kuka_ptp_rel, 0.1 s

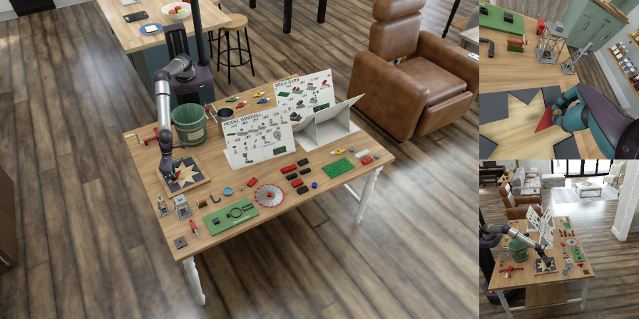R joints 29 73 19 49 -29 31 26, 740 -238 70, -8 15 -99, 86 -49 -15, 6, tips 14 37 125, 24 57 126, 6 58 125, -10 40 64, -21 39 58. Torso joints 711. Base. Camera 2126 -194 1556, -67 17 -72, 30 95 -5

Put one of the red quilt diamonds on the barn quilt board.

PTP_REL {A1 0.23, A2 0.95, A3 0.56, A4 -1.26, A5 0.53, A6 1.01, A7 -0.61}
GRIP(0.0)
